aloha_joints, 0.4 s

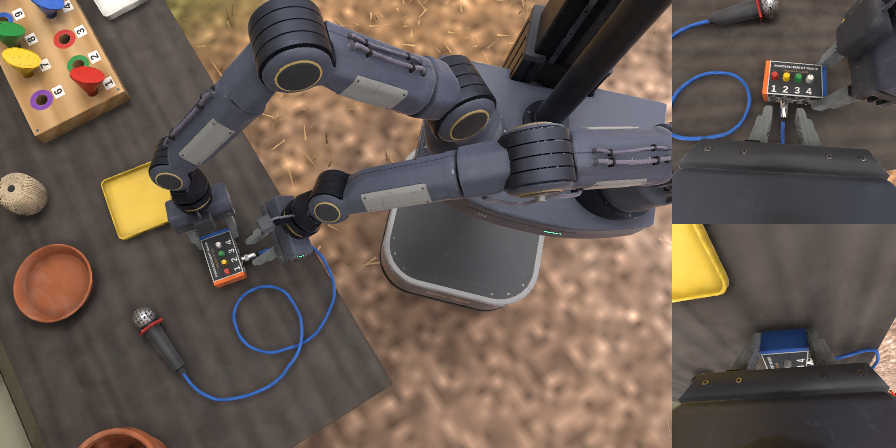R joints 53 31 -10 88 21 48 69, 346 -575 20, 28 20 -94, -56 83 0, 60. L joints -67 88 3 48 136 -25 43, 357 -485 49, 39 -57 -72, -83 -56 -1, 32. Torso joints 500. Camera 523 -284 1039, -25 -7 -97, -25 97 0
[-1.169, 1.533, 0.047, 0.831, 2.379, -0.434, 0.755, 0.29, 0.927, 0.544, -0.183, 1.528, 0.373, 0.844, 1.205, 0.54, 0.500]

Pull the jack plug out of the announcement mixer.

[-1.152, 1.622, 0.066, 0.729, 2.369, -0.440, 0.734, 0.29, 0.930, 0.542, -0.181, 1.528, 0.377, 0.847, 1.202, 0.45, 0.501]
